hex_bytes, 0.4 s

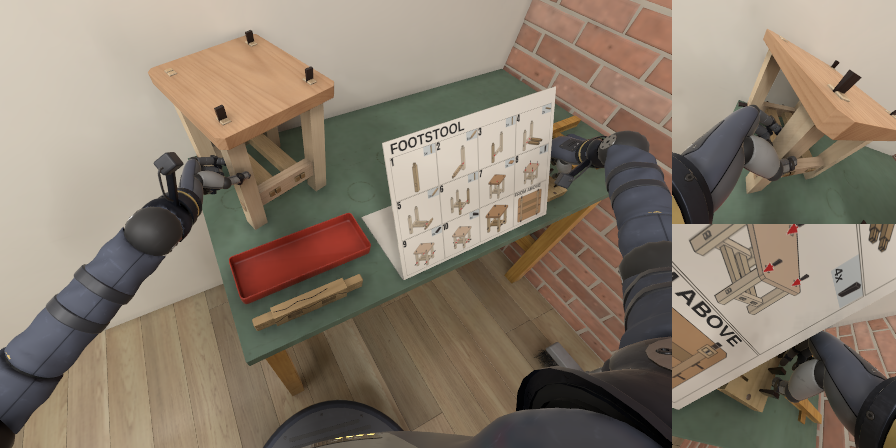R 560 581 602, 36 91 22, -44 -4 89, 11, tips 15 29 124, 15 65 126, 6 43 74, -10 40 66, -21 39 59. L -197 445 464, 68 42 61, 67 0 -75, 18, tips 15 -24 124, 15 -69 125, 6 -45 63, -10 -42 56, -22 -42 51. Base. Head -14 54. Camera 626, 0 80 59, 100 0 0

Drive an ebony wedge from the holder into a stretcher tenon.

800800800800800800F357F383480D8057BB800800800800800800800800800800800800800800800800F9A800800800800800800800800800800800800800800800800800800800800
